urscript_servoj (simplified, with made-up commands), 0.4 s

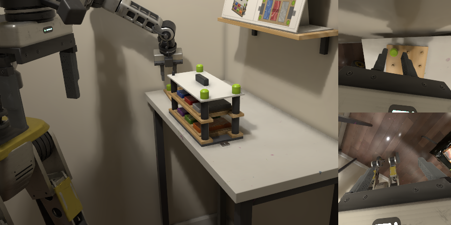R joints 114 56 -93 122 -69 97 -114, 348 -205 295, 0 0 -100, 0 -100 0, 110. L joints 67 108 -101 85 -102 60 -80, 163 706 66, -15 31 -94, 90 43 0, 35. Torso joints 452. Base. Camera 701 -591 465, -36 86 -37, 93 37 -5
right: servoj([1.9952, 0.9816, -1.6260, 2.1221, -1.2123, 1.6982, -1.9843])
right: rq_move(0)
left: servoj([1.1720, 1.8794, -1.7640, 1.4757, -1.7746, 1.0432, -1.3913])
left: rq_move(175)
set_torso([0.452])
set_base([0.000, 0.000, 0.0000])

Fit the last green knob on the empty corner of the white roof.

left: servoj([1.1641, 1.8698, -1.7795, 1.4735, -1.7815, 1.0198, -1.3794])
